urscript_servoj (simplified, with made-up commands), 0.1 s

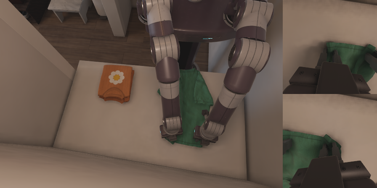R joints -16 63 28 50 0 31 -2, 571 -43 21, 14 4 -99, 31 -95 1, 18. L joints -10 72 -1 77 -2 24 7, 570 102 24, 14 -1 -99, -8 -100 0, 22. Torso joints 767. Base. Camera 677 -88 916, -32 -14 -94, -15 98 -9
right: servoj([-0.2787, 1.0927, 0.4829, 0.8788, 0.0000, 0.5397, -0.0404])
right: rq_move(206)
left: servoj([-0.1761, 1.2630, -0.0136, 1.3370, -0.0404, 0.4131, 0.1284])
left: rq_move(195)
set_torso([0.767])
set_base([0.000, 0.000, 0.0000])

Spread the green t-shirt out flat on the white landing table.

right: servoj([-0.2769, 1.0857, 0.4912, 0.8856, 0.0096, 0.5250, -0.0498])
right: rq_move(217)
left: servoj([-0.1755, 1.2676, -0.0151, 1.3304, -0.0391, 0.4176, 0.1266])
left: rq_move(205)
